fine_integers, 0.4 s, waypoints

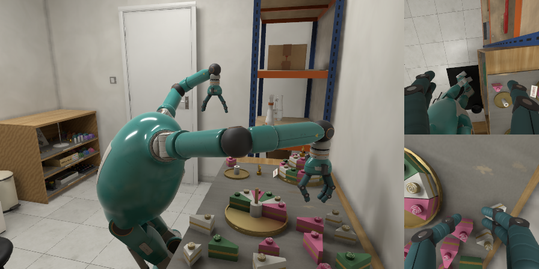R 539 -480 106, 0 -1 -100, 100 -9 0, 35, tips 0 -27 145, 12 25 146, -12 26 146. L 394 317 294, 0 1 -100, 80 -60 0, 126, tips 0 75 145, 12 -74 147, -12 -74 147. Base. Camera -13 -1198 541, 21 95 -25, 98 -21 -1
53949,-47954,10577,23153,21164,-72,3540,0,-2684,14504,1152,2545,14630,-1151,2586,14645,39445,31741,29415,-28030,-14030,-106,12610,0,7513,14545,1151,-7405,14655,-1152,-7406,14655,0,0,0

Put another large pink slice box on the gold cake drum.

53948,-48053,10516,23160,21171,-53,3561,0,-2724,14498,1151,2555,14624,-1152,2596,14639,39470,31614,29454,-28017,-14022,-121,12610,0,7513,14545,1151,-7405,14655,-1152,-7406,14655,-3608,-5884,317
